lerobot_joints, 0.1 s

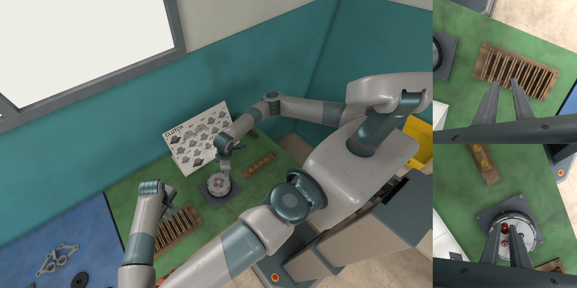R joints 73 -9 -90 95 74 -95 49, 423 194 144, -1 -1 -100, -82 58 0, 16. L joints 97 94 -106 125 -96 83 -120, 380 527 198, 1 0 -100, -48 88 0, 25. Torso joints 816. Base. Camera -1 473 1065, 53 -30 -80, -57 -82 -8
{"right_j1.pos": 73.0, "right_j2.pos": -8.9, "right_j3.pos": -89.8, "right_j4.pos": 95.3, "right_j5.pos": 73.9, "right_j6.pos": -94.7, "right_j7.pos": 48.8, "right_grip.pos": 13, "left_j1.pos": 97.0, "left_j2.pos": 94.1, "left_j3.pos": -105.6, "left_j4.pos": 125.0, "left_j5.pos": -95.9, "left_j6.pos": 82.9, "left_j7.pos": -119.7, "left_grip.pos": 19, "t1.pos": 815.6, "forward.pos": 0.0, "left.pos": 0.0, "turn_left.pos": 0.0}

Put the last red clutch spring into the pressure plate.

{"right_j1.pos": 72.0, "right_j2.pos": -15.2, "right_j3.pos": -92.0, "right_j4.pos": 89.1, "right_j5.pos": 72.6, "right_j6.pos": -92.4, "right_j7.pos": 45.7, "right_grip.pos": 0, "left_j1.pos": 97.0, "left_j2.pos": 94.0, "left_j3.pos": -105.7, "left_j4.pos": 125.1, "left_j5.pos": -95.9, "left_j6.pos": 82.8, "left_j7.pos": -119.5, "left_grip.pos": 19, "t1.pos": 816.2, "forward.pos": 0.1, "left.pos": 0.0, "turn_left.pos": 0.0}
